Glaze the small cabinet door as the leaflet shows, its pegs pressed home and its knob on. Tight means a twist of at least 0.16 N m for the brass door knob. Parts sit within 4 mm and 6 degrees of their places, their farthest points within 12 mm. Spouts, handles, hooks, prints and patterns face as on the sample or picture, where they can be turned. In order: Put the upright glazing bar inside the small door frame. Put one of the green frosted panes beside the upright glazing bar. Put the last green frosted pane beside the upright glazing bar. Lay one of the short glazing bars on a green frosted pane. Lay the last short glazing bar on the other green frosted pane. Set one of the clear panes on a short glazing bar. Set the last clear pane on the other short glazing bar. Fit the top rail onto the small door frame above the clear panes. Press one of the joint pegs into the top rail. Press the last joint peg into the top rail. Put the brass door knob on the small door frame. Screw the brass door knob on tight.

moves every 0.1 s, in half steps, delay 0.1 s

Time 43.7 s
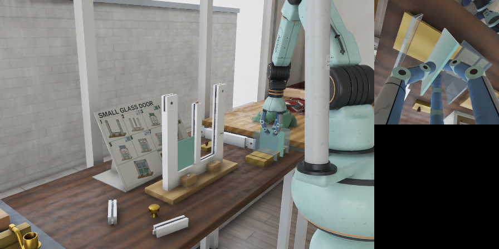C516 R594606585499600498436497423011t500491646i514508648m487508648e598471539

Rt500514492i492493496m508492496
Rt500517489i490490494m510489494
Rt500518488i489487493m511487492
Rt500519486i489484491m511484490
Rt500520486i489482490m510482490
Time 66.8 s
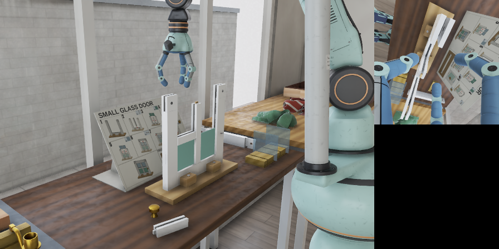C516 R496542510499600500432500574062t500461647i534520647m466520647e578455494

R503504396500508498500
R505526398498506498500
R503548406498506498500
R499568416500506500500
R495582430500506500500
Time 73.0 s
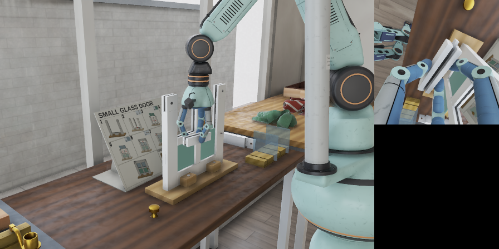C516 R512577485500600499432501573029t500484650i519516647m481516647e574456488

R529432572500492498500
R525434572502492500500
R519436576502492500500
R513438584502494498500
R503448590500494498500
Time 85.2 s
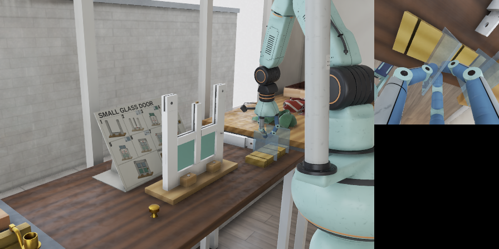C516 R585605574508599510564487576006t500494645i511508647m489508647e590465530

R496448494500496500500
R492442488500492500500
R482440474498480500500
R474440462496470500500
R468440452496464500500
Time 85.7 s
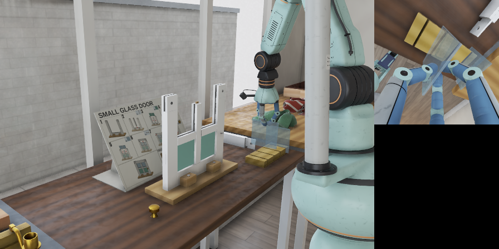C516 R581590569507599510552488585006t500494645i511508647m489508647e594456515

R464438448496464500500
R462442448496466500500
R460442448496464500500
R456440446496462500500
R452438446496464500500
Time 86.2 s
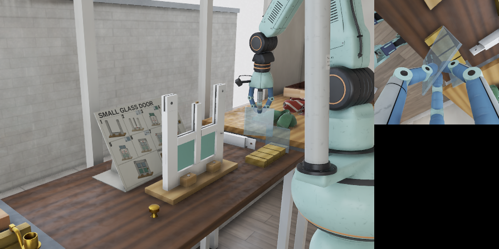C516 R572575556504599510523490597006t500494645i511508647m489508647e599450499

R446436446498464500500
R444438448498464500500
R442436447496464500500
R440436449496464500500
R438438451496464502500
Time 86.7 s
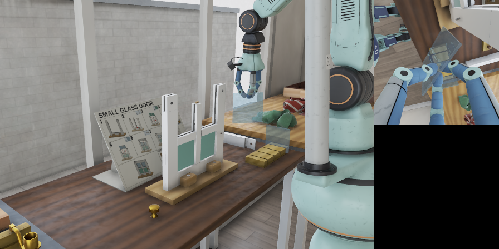C516 R555556540501600509486491599006t500494645i511508647m489508647e609447485

R438440453496464502500
R436440455496464500500
R434442457496464500500
R426442459498464500500
R420444461498464502500
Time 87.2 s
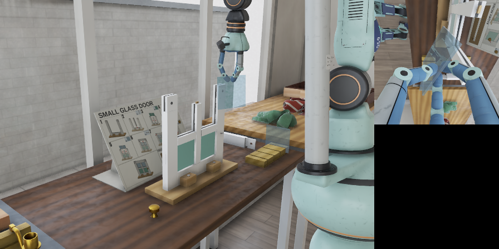C516 R539541529499600507456493590006t500494645i511508647m489508647e611447484

R414448467498464502500
R410456473500466502500
R404468475500468504500
R406480477500468504500
R426498481500476504500
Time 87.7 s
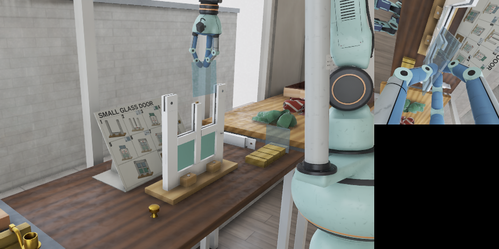C516 R513529520495600506428492569006t500494645i511508647m489508647e597449490

R450514484500484504500
R472524486500492502500
R484528486
R494518492
hold
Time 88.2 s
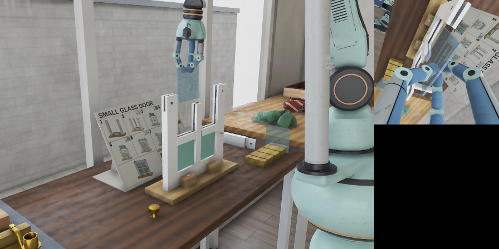C516 R504534517494600505423492563006t500494645i511508647m489508647e590450492

R500500500
hold
R500500500502500502500
R502500498504502504500
R502500496506506508500
R498500494
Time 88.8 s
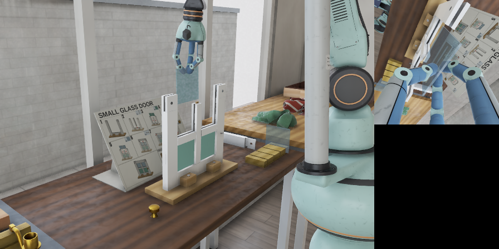C516 R504535516491599508424489564006t500494645i511508647m489508647e592450491

R494502490
R488504488
R488506488
R494508494
R500510498
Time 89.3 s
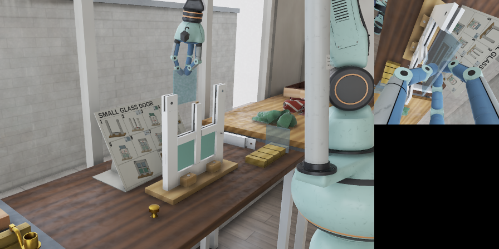C516 R502536514490599509425486565006t500494645i511508647m489508647e591450491

R502510502
R502510502
R500512502
R500514500
hold
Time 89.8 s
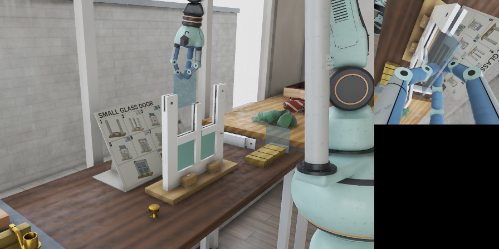C516 R502539514489599509425486565006t500494645i511508647m489508647e590450491

hold
hold
R500516500
R500536500498500498500
R498556502494498492500
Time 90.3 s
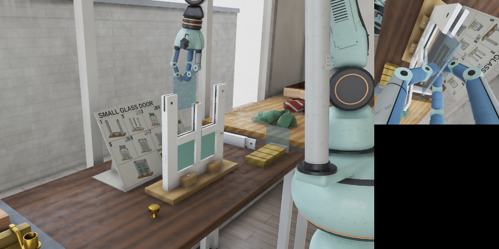C516 R502541514490599509425486565006t500494645i511508647m489508647e589451491

R496566502488498486500
R496570502486500484500
R498562502490500488500
R500544502494498494500t500505498i499498499m501497499
R502528500t500509496i499496499m501496499
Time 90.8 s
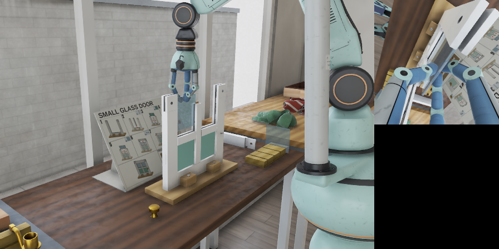C516 R502559514501600499424501565006t500493645i511508647m489508647e575456496

R502518500500500500500t500512494i498495498m502494499
R500514500t500516492i497492497m503491498
R500508500t500518490i496489496m504488496
Rt500519489i495487495m505486495
R500502500
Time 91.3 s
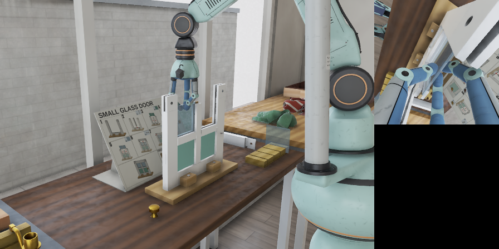C516 R502563514501600499424501565007t500494646i511509647m489509648e574457496

hold
Rt500503498i499498499m501498499
Rt500501500i500499500m500499500
Rt500499500i501500500m499500500
Rt500498500i503501500m497501500
Rt500496500i505502500m495502500
R498492502t500483499i513506499m487505499
R496480502i511504499m490504499
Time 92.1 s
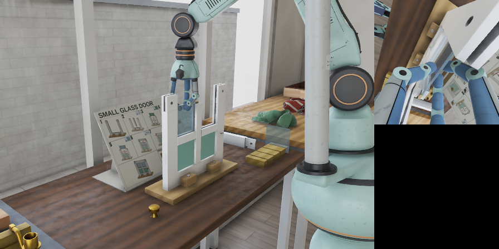C516 R502563514501600499424502565020t500486647i516512647m484512647e574457496

R494466502502500502500t500489500i505501499m495501499
R496454504t500497501
R518448512502508500500
R542450520502518498500t500501500i499499500m501499500
R570464531502528498500
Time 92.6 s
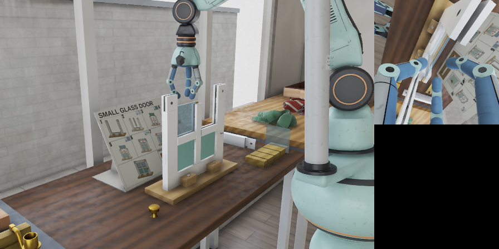C516 R506551517501600501428500569033t500476647i521513646m479513647e582453495

R588480539502532498500
R596490543502532498500
R596496545504532498500
R596500545504530498500
R596502547502530498500
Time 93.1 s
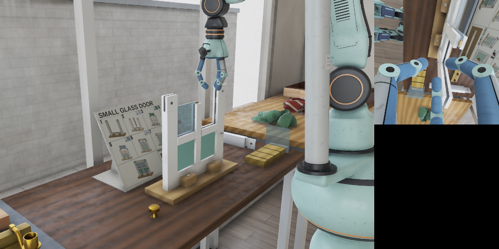C516 R531548528502600503451498587032t500476647i521512646m479512647e600448491

R596506551502532498500
R592510553504532498500
R588516557504532498500
R585524561504534498500
R579532565506534498500
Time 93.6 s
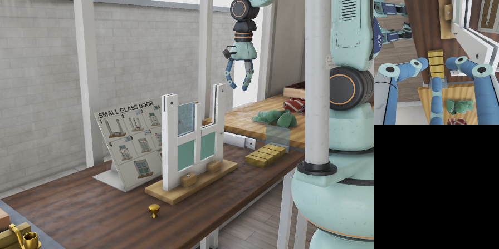C516 R554551541502600504477497597032t500476647i521512646m479512647e607447486

R571538567506534498500
R567544571506534496500
R565550573506534496500
R563552575506534498500
R559554575506532500500
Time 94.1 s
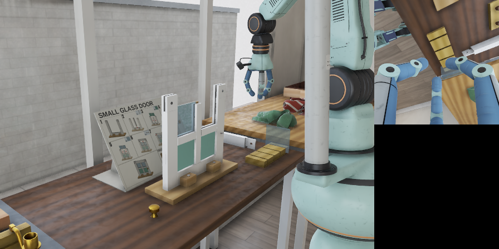C516 R575564561506600506513493599032t500476647i521512646m479512647e602449495

R557554573504532500500
R559558575504532500500
R557558575506532500500
R555556572506532500500
R555556570506534500500
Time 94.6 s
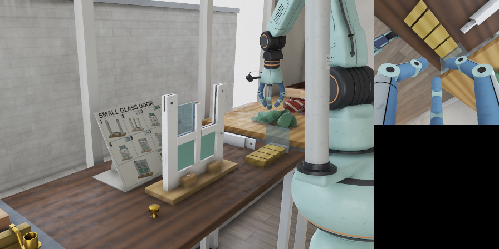C516 R589577579507599507539490592032t500476647i521512646m479512647e599454511

R555560570508536500500
R547564562508532500500
R540566550506526500500
R524560532504514500500
R510550514
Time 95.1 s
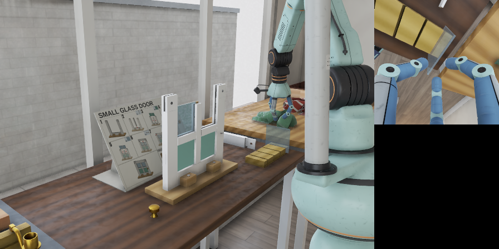C516 R602595595509599510563487576032t500476647i521512646m479512647e600466533

R502530504
R500510500
hold
hold
R502516502
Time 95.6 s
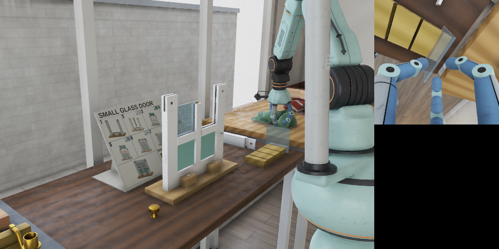C516 R603599595509599510563486576032t500476647i521512646m479512647e600468536

R502530504
R504536506
R504534504498500500500
R502520502
R500506500
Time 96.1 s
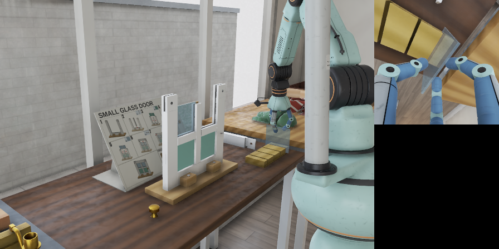C516 R603606596509599509563487576032t500476647i521512646m479512647e599472541

hold
hold
Rt500509500i491494500m509494500
Rt500515499i492495501
Rt500516498i491495500m509495500
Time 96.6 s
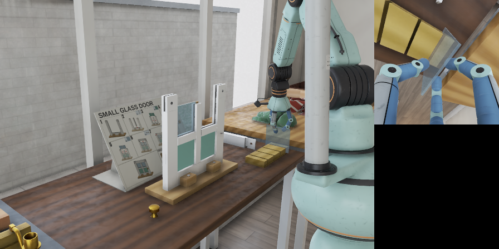C516 R603607596509599510563487576023t500481647i518510647m483510647e599472541

Rt500513497i494497500
Rt500511496m504498499
Rt500515493i495495498m505496498
Rt500519491i493492497m507493497
Rt500520490i492489495m508489496
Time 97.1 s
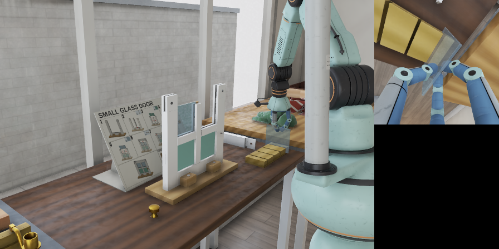C516 R603607596509599510563487576008t500495645i512510648m489510648e599472541

Rt500520489i491485493m509485494
Rt500519488i490481491m509481492
Rt500519486i491479490m509478490
hold
R500498500
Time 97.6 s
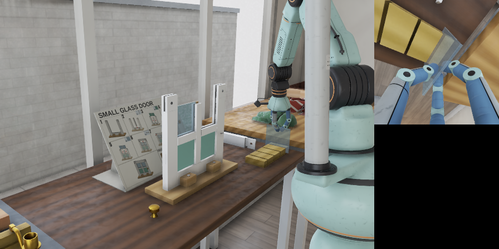C516 R603606596509599510563487576006t500494646i511508648m489508648e599472541

R500480500
R500460498
R496446494500496500500
R488442486500492500500
R470436470498480500500
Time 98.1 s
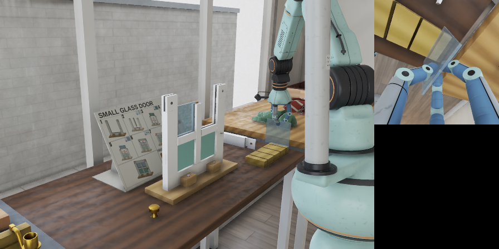C516 R603598595509599510562487578006t500494646i511508648m489508648e600468536

R454434454496470500500
R445434442496464500500
R443436437496464502500
R441438435496464502500
R439438435496464500500
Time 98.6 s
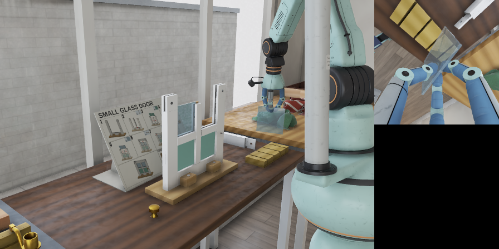C516 R588578580505599510533489594006t500494646i511508648m489508648e598455513

R439438435496464500500
R439440433496466502500
R437440433496466502500
R437438433498466502500
R437438433498464502500
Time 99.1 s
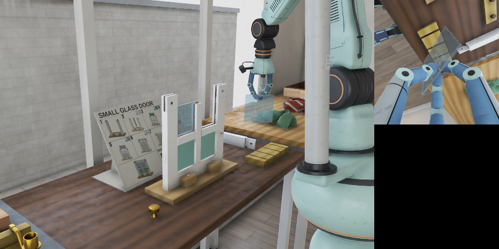C516 R570562562502600509501491600006t500494646i511508648m489508648e602449493

R437438435498464500500
R437438437498466500500
R433438437498466502500
R433438439498464502500
R431438439498464500500
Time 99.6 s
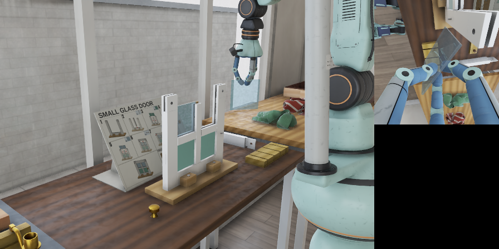C516 R555547546499600509472491596006t500494646i511508648m489508648e609447484

R426440445496466502500
R420444449494468502500
R414452457494468502500
R410458463494466504500
R416470477496464504500
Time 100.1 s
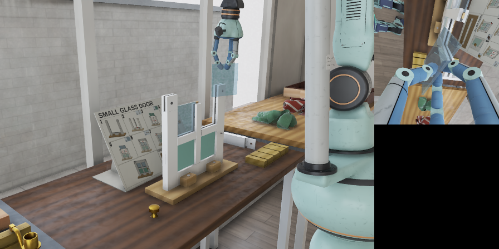C516 R531530532495600505440493580006t500494646i511508648m489508648e607447487

R430486493502466504500
R450502510506470504500
R472516518508476502500
R494526520504486502500
R506528516
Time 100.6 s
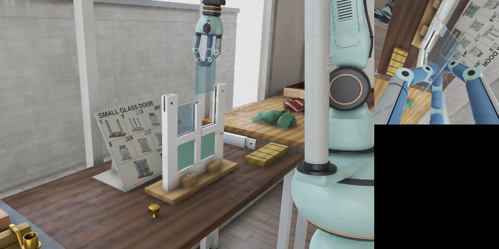C516 R519531533492599507423490563006t500494646i511508648m489508648e600448490

R508516510
R504504502
R502500500
R500500500502500500500
hold
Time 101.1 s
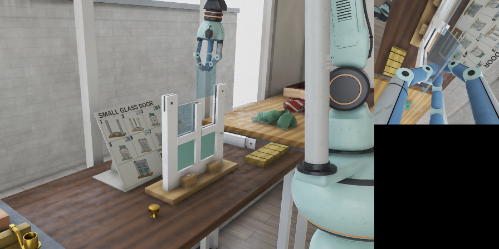C516 R521534535492599507423489563006t500494646i511508648m489508648e600449491

hold
R500498500502500502500
R498498500504502502500
R498500500504502502500
R500500502504500502500
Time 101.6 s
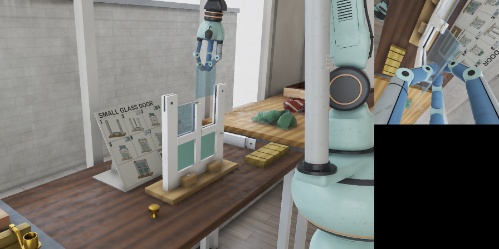C516 R520534535490599510423487563006t500494646i511508648m489508648e600448490

R504500506
R508502510
R510504512
R512506512
R508508506
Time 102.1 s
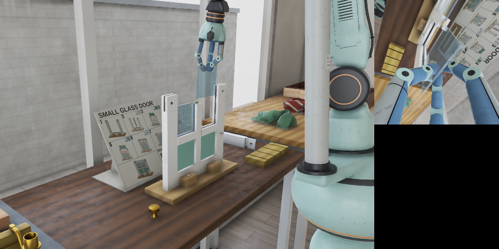C516 R522535537490599510423485562006t500494646i511508648m489508648e601448490

R502510502
R500512502
R500512500
R500514500
R502514502
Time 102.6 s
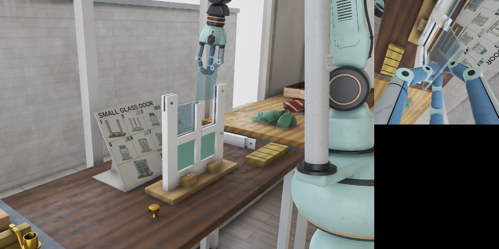C516 R522538537490599510423485562006t500494646i511508647m489508648e600448491

R502508502
hold
hold
R500490502
R500480502
R500474500
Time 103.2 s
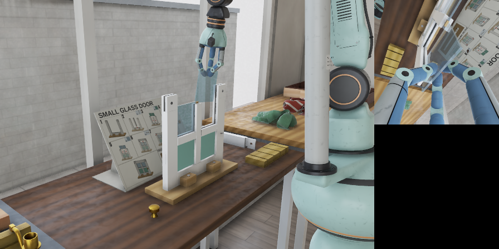C516 R522539538490599510423486563006t500494646i511508647m489507648e600448491

R498474496
R492482490
R488492486
R490498488
hold
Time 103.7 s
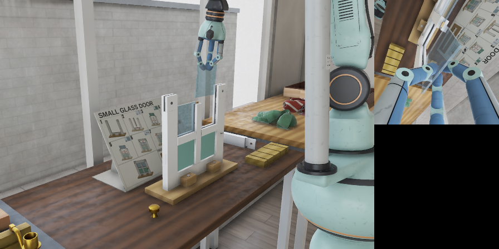C516 R521534536490599511423485563006t500494646i511508647m489507648e601448490

hold
hold
R500500500500500496500
R498502500502500492500
R498502500502500492500
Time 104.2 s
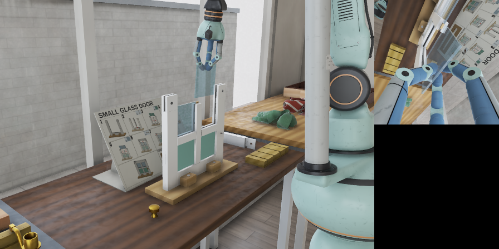C516 R520534535493599511423487562006t500494646i511508647m489507648e599449491

R498502500502500494500
R500500500500500496500
hold
hold
hold
R504502504
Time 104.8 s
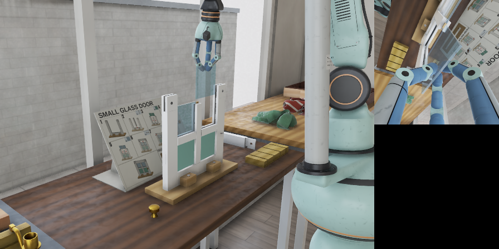C516 R520534535496599512422490562006t500494646i511508647m489507648e598449491

R510504510
R512504512
R510504512
R506508506
R502510500
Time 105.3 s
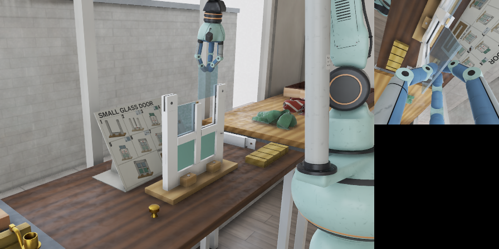C516 R522536538496599511422490562006t500494646i511508647m489507648e598449491

R498510498
R498512498
R500514500
R500514500
hold
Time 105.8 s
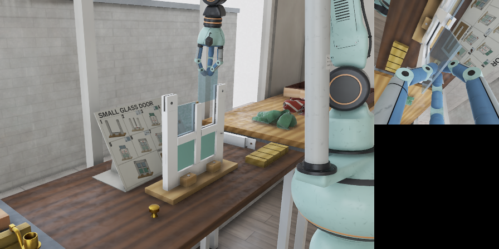C516 R522539538496599512422490562006t500494646i511508647m489507648e597449492

hold
hold
R500516500
R500536500498500498500
R500554502494500492500
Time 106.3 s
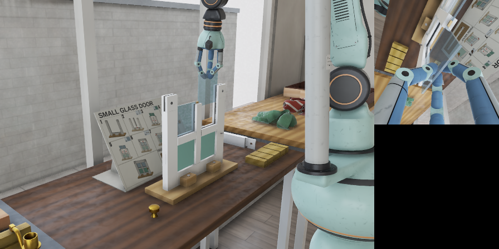C516 R522543537497599511422490562006t500494646i511508647m489507648e596449493

R498568502490502486500
R498570502490502486500
R498562502492502490500
R500546500
R500528498
